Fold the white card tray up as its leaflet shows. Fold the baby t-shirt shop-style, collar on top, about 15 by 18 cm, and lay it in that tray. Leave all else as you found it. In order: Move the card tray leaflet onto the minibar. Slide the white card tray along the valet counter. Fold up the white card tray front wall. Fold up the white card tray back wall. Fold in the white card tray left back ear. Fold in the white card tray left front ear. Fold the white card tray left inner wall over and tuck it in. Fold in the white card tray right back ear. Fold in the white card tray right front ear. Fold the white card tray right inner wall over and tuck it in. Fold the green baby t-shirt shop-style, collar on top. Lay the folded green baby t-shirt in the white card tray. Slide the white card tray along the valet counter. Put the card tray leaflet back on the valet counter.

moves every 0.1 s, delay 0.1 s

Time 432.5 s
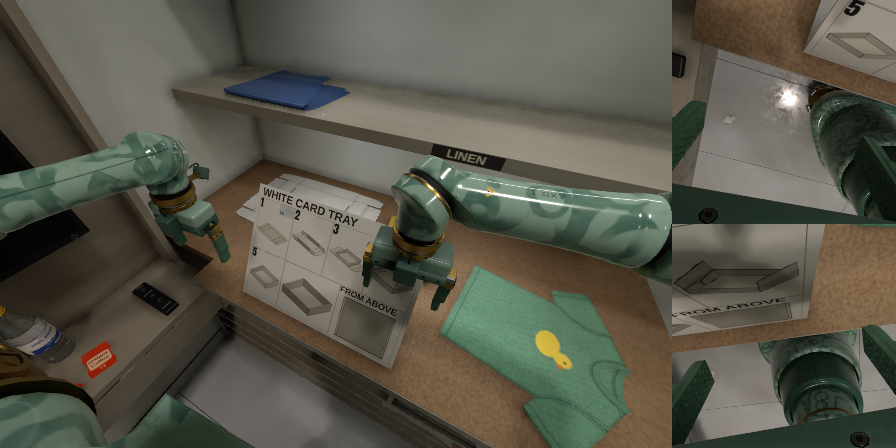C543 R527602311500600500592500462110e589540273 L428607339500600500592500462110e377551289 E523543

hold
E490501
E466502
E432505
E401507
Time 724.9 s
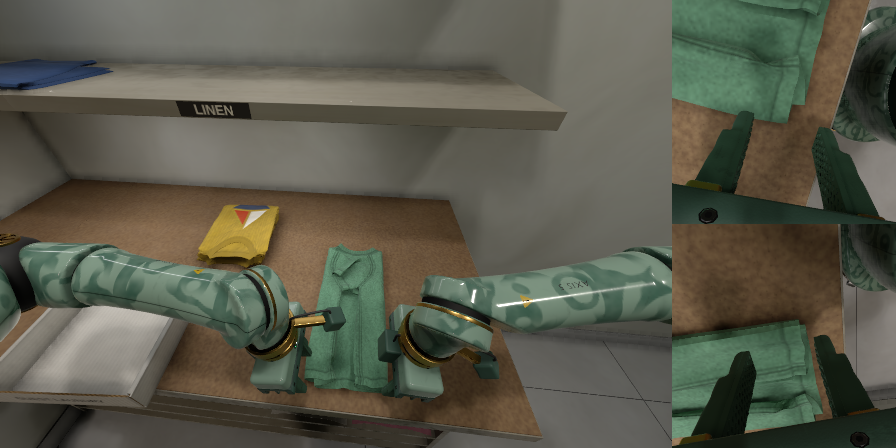C540 R518620288479598507491505401044e601551283 L487622289522598503492505400045e404563296 E506540

R495504497 L502503500
hold
hold
hold
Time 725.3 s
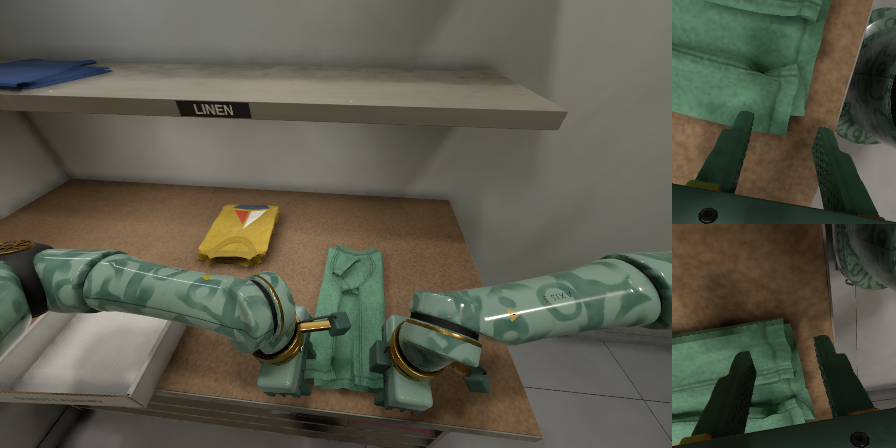C540 R517622286479598507491505400044e599552283 L488623289522597503492505400045e404564295 E506540

R502502500500500502500 L507502499500500498500
R503505500500500504500 L513505498500501497500
R503508499 L511507498
R501508499 L504508499500500499500
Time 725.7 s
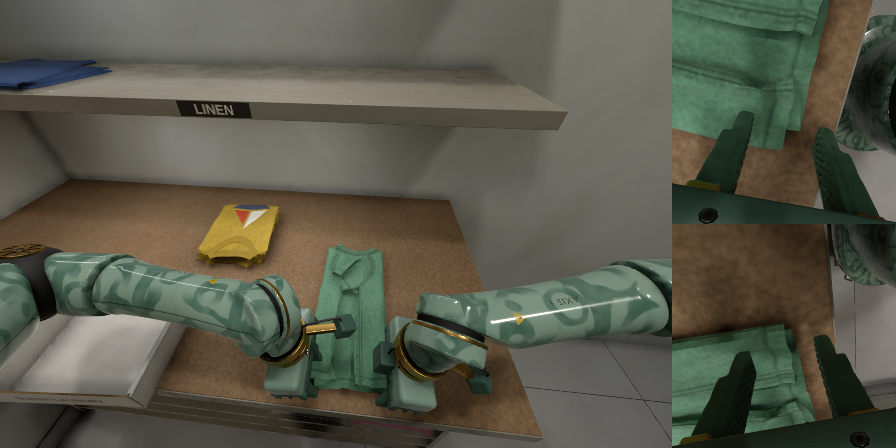C540 R517624286476597507491505400044e602554281 L491625289524597503491505401045e406566296 E506540

R499508500 L500508500
R499507500 L499507500
R501506500 L500506500
R501505499 L500505500
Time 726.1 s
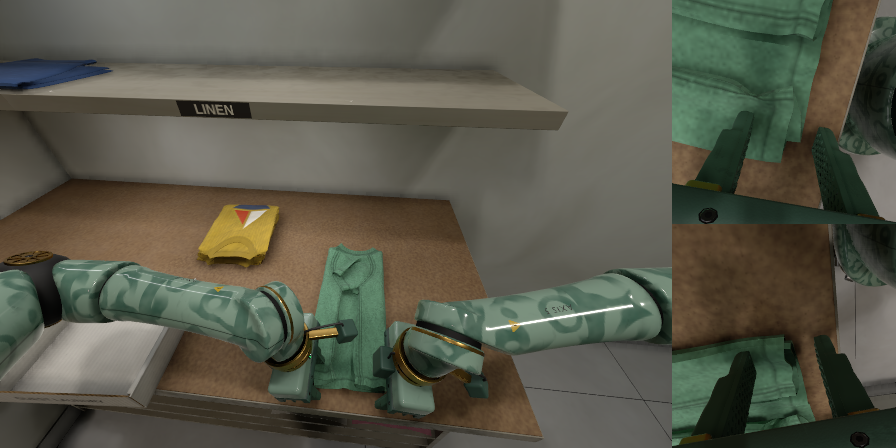C540 R517627287476597507491505400044e602556281 L492628289525597503491505401045e406569295 E506540

R500504499 L500504500
R499503499 L500503499
R500502500
hold
L500503500500500500503
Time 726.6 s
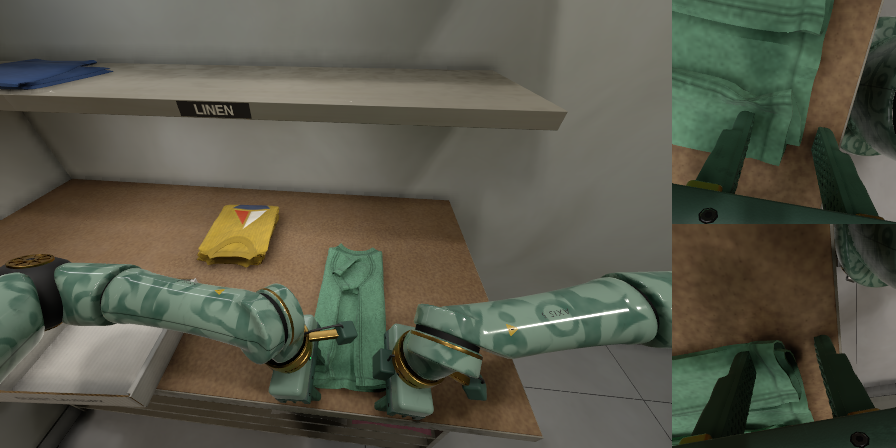C540 R517628287476597507491505401044e602557281 L492629289525597503491505401044e406569295 E506540

L500503500500500500503
hold
hold
R500502501500500500496 L500502500500500500494
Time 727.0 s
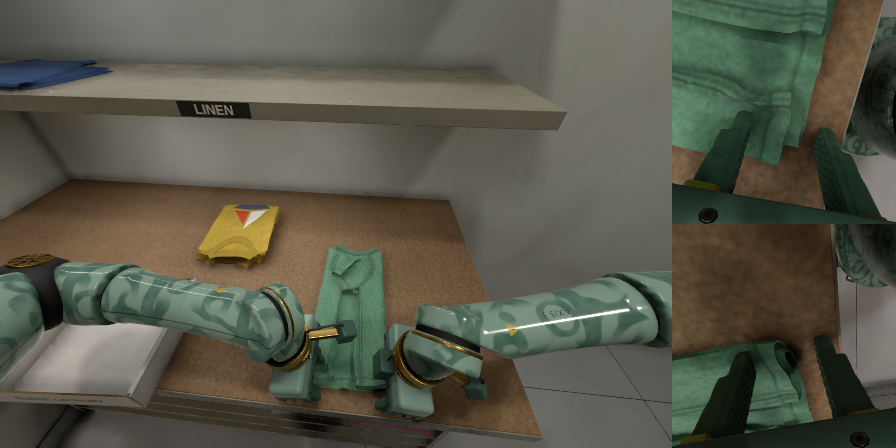C540 R517628287476597507491505401044e602557281 L492629289525597503491505401046e406569295 E506540

R500502502500500500490 L500502501500500500489
R500502503 L501501504
R500502503499500500495 L501501504500500500493
R500502504 L500501504
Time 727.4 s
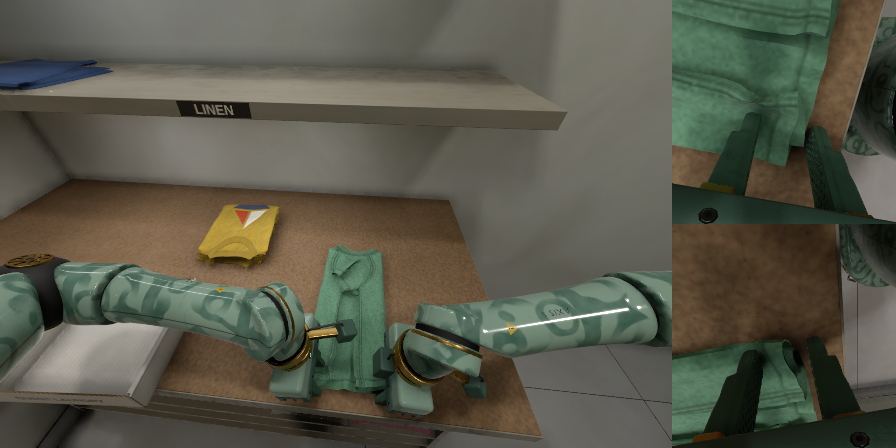C540 R518628288476597508491506401030e602557281 L492629290525597503491505401028e406569295 E506540

R500502503500500500494 L500501503500500500495
R500502504 L500502504
R501502503499500500495 L500501504500500500495
R501502505 L500501505
